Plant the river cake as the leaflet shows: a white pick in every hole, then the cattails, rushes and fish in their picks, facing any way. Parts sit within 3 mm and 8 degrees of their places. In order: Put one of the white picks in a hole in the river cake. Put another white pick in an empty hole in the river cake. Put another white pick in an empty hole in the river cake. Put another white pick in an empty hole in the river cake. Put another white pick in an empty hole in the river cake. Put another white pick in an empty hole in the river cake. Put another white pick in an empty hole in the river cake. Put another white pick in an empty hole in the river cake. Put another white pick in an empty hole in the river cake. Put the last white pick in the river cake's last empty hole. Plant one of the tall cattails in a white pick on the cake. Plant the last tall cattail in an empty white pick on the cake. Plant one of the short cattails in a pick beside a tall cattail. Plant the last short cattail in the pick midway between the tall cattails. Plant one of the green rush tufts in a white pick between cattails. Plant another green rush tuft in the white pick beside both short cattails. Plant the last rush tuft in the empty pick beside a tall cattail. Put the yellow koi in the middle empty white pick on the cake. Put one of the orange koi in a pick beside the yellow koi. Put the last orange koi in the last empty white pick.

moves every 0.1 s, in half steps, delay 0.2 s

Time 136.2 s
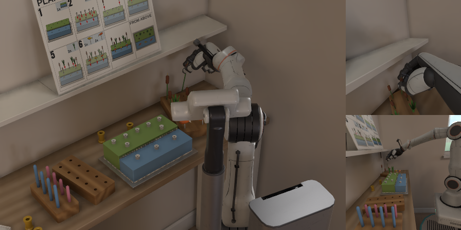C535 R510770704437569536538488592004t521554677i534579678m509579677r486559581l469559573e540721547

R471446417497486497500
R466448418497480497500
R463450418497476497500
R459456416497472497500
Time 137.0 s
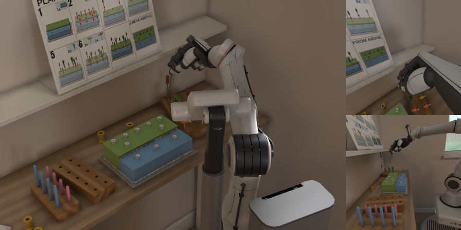C535 R496748667433571522517486598004t521554677i535579678m509579677r486560580l469559572e541724518

R432496424497466497500
R427508431497466497500
R424520439497468497500
R423532448497472497500
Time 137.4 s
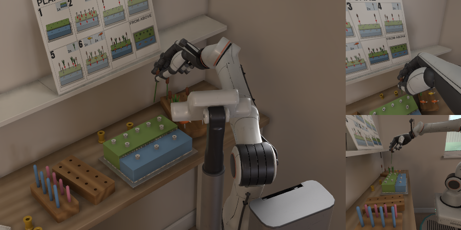C535 R483745649433574507494486599004t521554677i535579678m509579677r486560580l469559572e544726512

R421544455499474498500
R423556466499476498500
R429562476499480498500
R441558487499484498500
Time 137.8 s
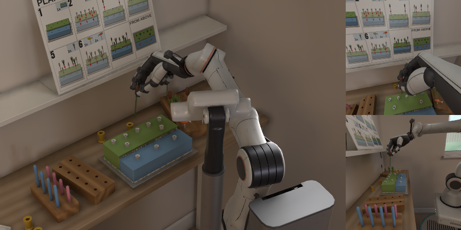C535 R466752636435576493474487596004t521554677i535579678m509579677r486560580l469559572e548726512

R455548494500490500500t503509497i498493497r499501499
R470536499500494500500
R482524500
hold
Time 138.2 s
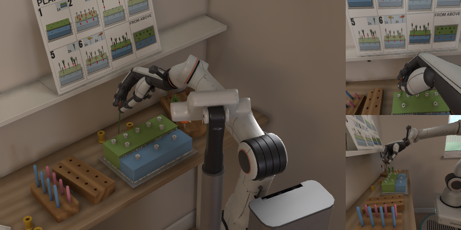C535 R453764632438577485462488592003t521554677i534578678m509579677r486560580l469559572e550724518

R500502500
hold
hold
Rm500497499
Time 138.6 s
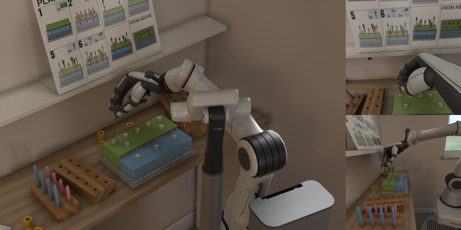C535 R451767632438577484461488591003t522554677i534578678m509579677r485561579l469559572e549724520

hold
R501500502
hold
R501500502
hold
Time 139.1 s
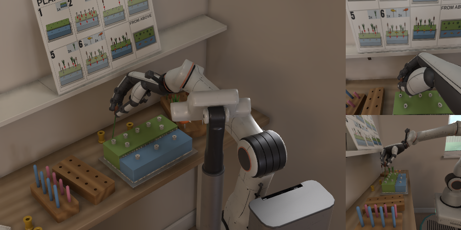C535 R451767632438577484461488591003t522554677i534578678m509579677r485561579l469559572e549724520

hold
R500500497
R498500494502500496500
R493500492503500492500
R492500491505500490500
R491502489505502490500
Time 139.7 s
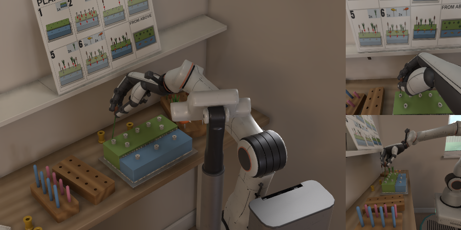C535 R450767632439578484461488591003t522554677i534578678m509579678r485561579l469559572e550724520

R491500489505502490500
R492500491506500492500
R496502495505500493500
R499506498
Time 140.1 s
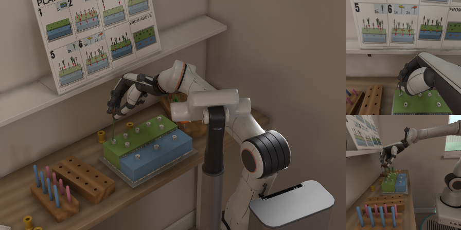C535 R449768630445582488461487591003t522554677i534578678m509579678r485561579l469559572e552724520

R500508503
R500510503
R500510503
R498512501
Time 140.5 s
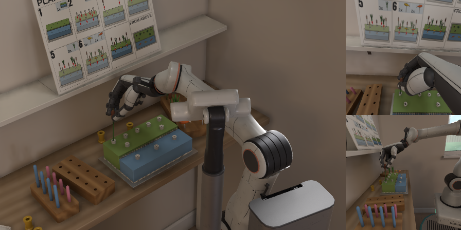C535 R448769630447584490461486591003t522554677i534578678m509578677r485561579l469559572e552724520

R500512503
R501512502
R501510502
R500510500
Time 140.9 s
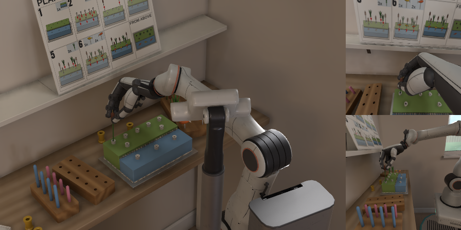C535 R447772630447584489460487591003t522554676i534578678m509578677r485561579l469559572e552724521

R498510501
R498510501
R501510502
R503508500
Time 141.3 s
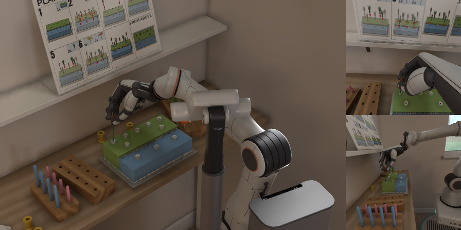C535 R447774630447584489461487591003t522554676i534578678m509578677r485561579l469559572e552724521

hold
R500498500
hold
R500500500
